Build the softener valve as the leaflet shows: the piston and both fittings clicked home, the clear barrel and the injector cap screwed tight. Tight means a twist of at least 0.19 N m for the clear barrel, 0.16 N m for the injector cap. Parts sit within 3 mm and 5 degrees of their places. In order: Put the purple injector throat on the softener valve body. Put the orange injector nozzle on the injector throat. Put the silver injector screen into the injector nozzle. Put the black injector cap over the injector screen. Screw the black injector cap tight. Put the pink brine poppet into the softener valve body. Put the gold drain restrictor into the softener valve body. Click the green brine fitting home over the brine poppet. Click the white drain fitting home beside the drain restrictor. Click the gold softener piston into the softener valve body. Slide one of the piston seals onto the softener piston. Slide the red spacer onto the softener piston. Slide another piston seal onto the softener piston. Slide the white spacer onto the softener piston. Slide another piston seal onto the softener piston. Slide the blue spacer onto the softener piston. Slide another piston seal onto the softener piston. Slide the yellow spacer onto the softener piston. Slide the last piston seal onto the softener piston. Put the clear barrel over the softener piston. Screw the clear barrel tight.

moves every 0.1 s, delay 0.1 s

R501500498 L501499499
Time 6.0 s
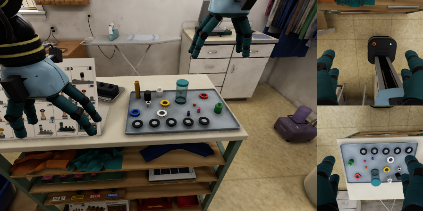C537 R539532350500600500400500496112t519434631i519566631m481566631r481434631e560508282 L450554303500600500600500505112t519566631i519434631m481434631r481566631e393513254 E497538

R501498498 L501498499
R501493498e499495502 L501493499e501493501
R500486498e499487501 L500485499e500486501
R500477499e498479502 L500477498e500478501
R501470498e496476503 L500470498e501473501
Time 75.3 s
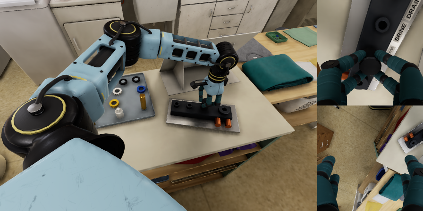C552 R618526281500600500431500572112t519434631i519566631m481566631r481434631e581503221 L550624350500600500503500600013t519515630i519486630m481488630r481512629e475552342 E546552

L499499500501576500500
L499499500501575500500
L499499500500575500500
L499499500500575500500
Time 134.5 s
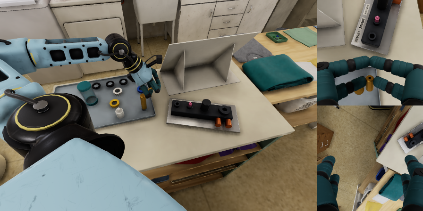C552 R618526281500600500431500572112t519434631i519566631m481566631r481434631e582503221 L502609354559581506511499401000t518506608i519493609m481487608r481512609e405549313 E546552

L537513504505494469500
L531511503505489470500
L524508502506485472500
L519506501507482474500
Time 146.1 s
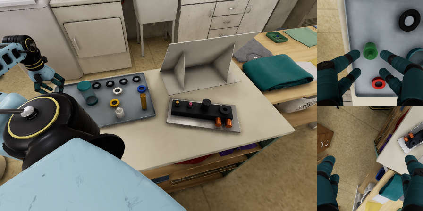C552 R619526281500600500431500572112t519434631i519566631m481566631r481434631e582503222 L382628368500600500597500524032t518524631i519476631m481476631r481524631e397556295 E546552

L500529499
L500522499t500494500i500505500m500505500r500495500
L500512498
L500505498t500494500i500505500m500505500r500495500
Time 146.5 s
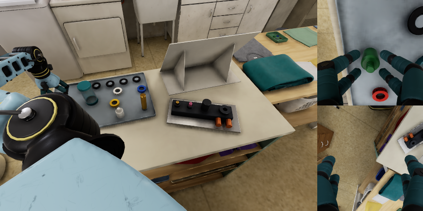C552 R619526281500600500431500572112t519434631i519566631m481566631r481434631e582503221 L382637368500600500597500524027t518521631i519478631m481478631r481522631e398558297 E546552

Lt500494500i500505500m500505500r500495500
Lt500494500i500505500m500505500r500495500
Lt500494500i500505500m500505500r500495500
Lt500494500i500505500m500505500r500495500
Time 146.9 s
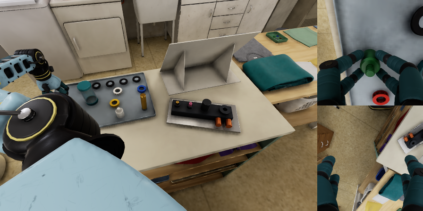C552 R619526281500600500431500572112t519434631i519566631m481566631r481434631e582503222 L382638368500600500597500524014t518514632i519483631m481483631r481517631e398558297 E546552

Lt500499500i500501500m500501500r500495500
Lt500494497i500508497m500508497r500492497
Lt500484491i500524488m500524488r500477488
Lt500476486i500536478m500536478r500466478
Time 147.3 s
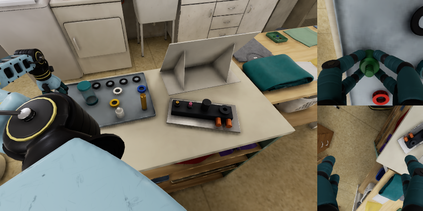C552 R619526281500600500431500572112t519434631i519566631m481566631r481434631e582503222 L382638368500600500597500524009t519511631i519486631m481485631r481513631e398558297 E546552

Lt500482490i500528484m500529483r500473484
L500497499t499483492m500527485e500503501
Re500500500 L500485499e499500497
L501470499t499483491e497495495
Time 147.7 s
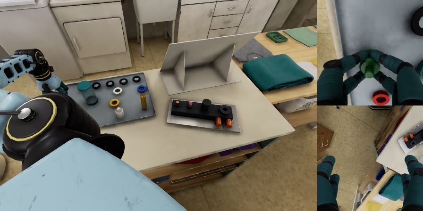C552 R619526281500600500431500572112t519434631i519566631m481566631r481434631e582503222 L382638368500600500597500524002t520508629i519489630m481489630r481510629e398558297 E546552

L503449498e496487490
Re500499500 L508434497500499500500t498481489i500530481m500529481r500471482e495482489
L519427495500498500500t498479487i500533477m500532478r500468478e495482487
L534430494499496500500t498477486i500536474m500535475r500465475
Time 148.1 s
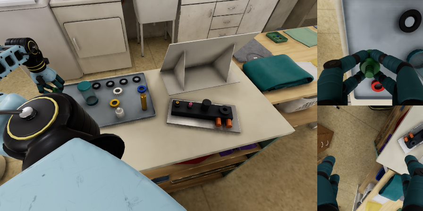C552 R619527281500600500431500572112t519434631i519566631m481566631r481434631e582503221 L383622368500600501597500524002t520507629i519489630m481490630r481510629e396554292 E546552

L552443493499493500500
L567459492499491500500
L577478491499490499500e500497501
L582492490499490499500e502501507
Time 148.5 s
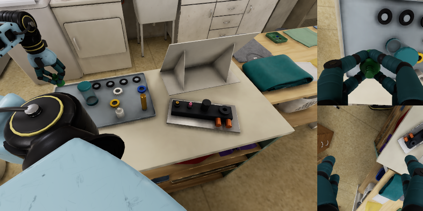C552 R619527281500600500431500572112t519434631i519566631m481566631r481434631e582503221 L400604367499600501595501532000t521505628i519490629m481491629r481509629e395550290 E546552

L584501489499489499500e503503514
L585505489499489499500e506501520
L585507489499489499500e508501527
L585508489499489499500e512500534
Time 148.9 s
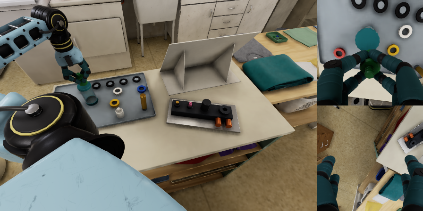C552 R619526281500600500431500572112t519434631i519566631m481566631r481434631e582503221 L428604364499600501590501543000t521505628i519490629m481491629r481509629e396550295 E546552

L585508489500489499500e516500540
L586508488500489499500e521500545
L586508488500489499500e527501549
L586508488500489498500
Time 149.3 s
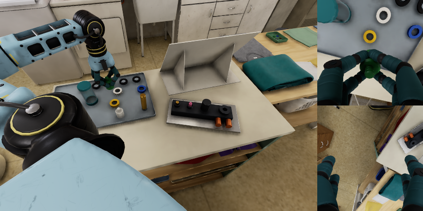C552 R618526281500600500431500572112t519434631i519566631m481566631r481434631e582503221 L455606361498600500584501554000t521505628i519490629m481491629r481509629e403550309 E546552

L585507489500489498500
L585507489500489499500
L585507489500490499500
L586508488500490499500
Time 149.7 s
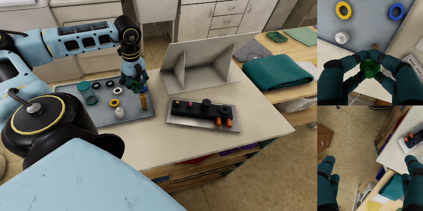C552 R618526281500600500431500572112t519434631i519566631m481566631r481434631e582503221 L483609358499600500577501564000t521505628i519490629m481491629r481509629e417550327 E546552

L586508488500489499500
L586508488500489499500e572502537
L584507489500489499500e574501529
L579506489501490499500e573501521
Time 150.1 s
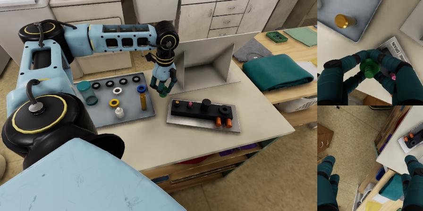C552 R618526281500600500431500572112t519434631i519566631m481566631r481434631e581503221 L511612355499600499569501573000t521505628i519490629m481491629r481509629e440551339 E546552

L566505490501492499500e562502513
L549504492501494499500
L529502495
L514501497
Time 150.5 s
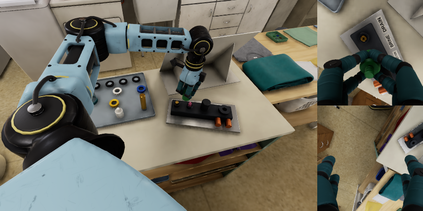C552 R618526281500600500431500572112t519434631i519566631m481566631r481434631e581503221 L531614353499600500562501579000t521505628i519490629m481491629r481509629e457552343 E546552

Lt497482489i500532478m500531478r500468478
L501499498500499499500t497487493i500525485m500524485r500475485
hold
hold
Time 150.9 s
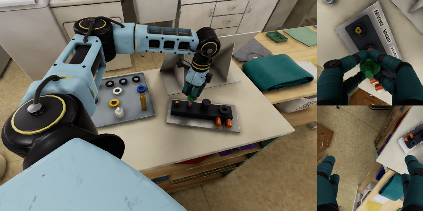C552 R618526281500600500431500572112t519434631i519566631m481566631r481434631e581503221 L534614352499600500561500579000t521506628i519490630m481491629r481510629e458552343 E546552

hold
L500508499499500500500
L500515500497500501500
L500519500
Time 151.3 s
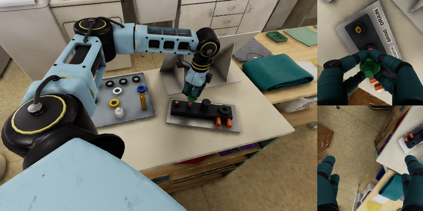C552 R618526281500600500431500572112t519434631i519566631m481566631r481434631e581503221 L534616352499600499561502580000t521506628i519490630m481491629r481510629e458553343 E546552

L500517500
L500515499
L499513498
L499513498
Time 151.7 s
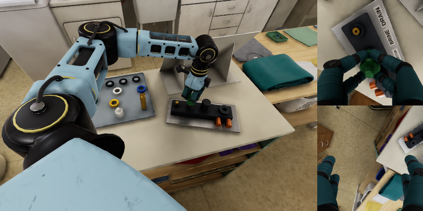C552 R618526281500600500431500572112t519434631i519566631m481566631r481434631e581503221 L534622352499600497561503580000t521506628i519490630m481491629r481510629e459555343 E546552

L499513498
L500513499
L500512499
L500508499
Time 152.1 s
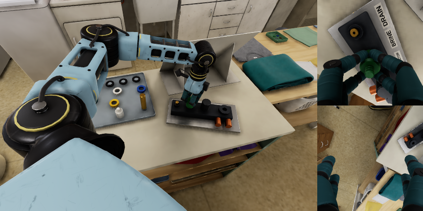C552 R618526281500600500431500572112t519434631i519566631m481566631r481434631e581503221 L534626352499600497561503579000t521506628i519490630m481491629r481510629e460557343 E546552

hold
hold
hold
L499503499
L499507499
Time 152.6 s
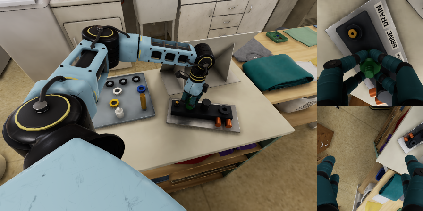C552 R618526281500600500431500572112t519434631i519566631m481566631r481434631e581503221 L534628352499600497561503580000t521506628i519490630m481491629r481510629e460557343 E546552

L499509499
L499512499t498483490i500529481m500528482r500472482
L500512499t497481489i500532478m500531479r500468479
Lt497479486i500535474m500534475r500466475
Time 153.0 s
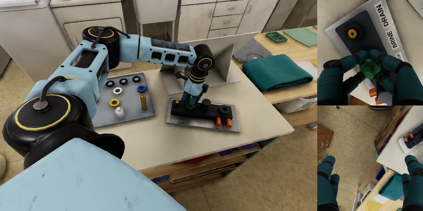C552 R618526281500600500431500572112t519434631i519566631m481566631r481434631e582503222 L534628353499600497560502580000t521505628i519490629m481491629r481509629e461558344 E546552

L500506499t497479487i500535475
L500502499
L500498499t497481488m500533476
L500494500t497487491m500532477
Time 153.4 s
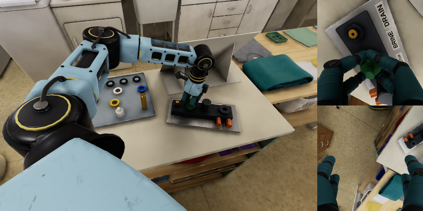C552 R618526281500600500431500572112t519434631i519566631m481566631r481434631e582503222 L534628353499600496560503580000t521498625i519491629m481492628r481510629e461558343 E546552

Lt497488492i500533477m500531478r500466477
L500494499t497489492i500532478r500467477
Lt497489493i500531479m500530479r500468478
Li500530480m500529480r500469479
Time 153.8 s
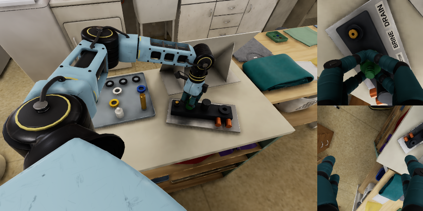C552 R618526281500600500431500572112t519434631i519566631m481566631r481434631e581503221 L533628352499600496560504580000t521496624i519491629m481493628r481511629e460557342 E546552

L501495500t497493495i500530480m500527481r500469479
Lt497494496i500529481m500526482r500470480
Lt499496498i500526484m500523485r500473484
Lt499508502i500512493m500509494r500487493
Lt499521506i500495500m500492501r500505500
Lt499526507i500488501m500485502r500512501
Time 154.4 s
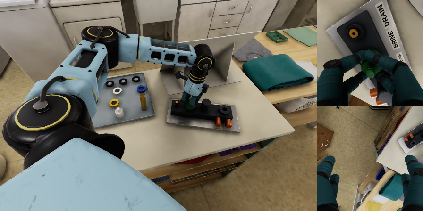C552 R618526281500600500431500572112t519434631i519566631m481566631r481434631e581503221 L534628352498600497560503580000t521498623i519489630m481491629r481511630e460557343 E546552

Lt499528508i500487501m500484502r500512501
Lt499529508m500487502r500510501
Lt498526505i500496500m500495501r500506500
Lt498505501i500499500m500500501r500501500
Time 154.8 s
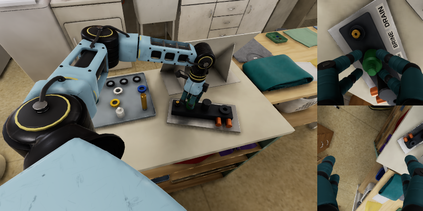C552 R618526281500600500431500572112t519434631i519566631m481566631r481434631e582503222 L534627353499600497560503580033t520526632i519477631m481476631r481524631e461557343 E546552

Lt499495499r500498500
Lt499491499m500501500
hold
Lt500497500
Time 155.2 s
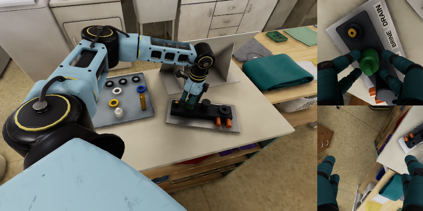C552 R618526281500600500431500572112t519434631i519566631m481566631r481434631e581503221 L534627352499600497561503580031t519524631i519477631m481477631r481523631e460557343 E546552

hold
hold
L500487499
L498472498
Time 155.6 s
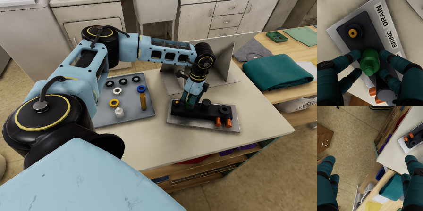C552 R618526281500600500431500572112t519434631i519566631m481566631r481434631e581503221 L534627352499600497561503580029t519522631i519477631m481477631r481523631e460557342 E546552

L494453498
L486442498t500502500i500499500m500499500r500501500
L468446498
L449459496t500501500
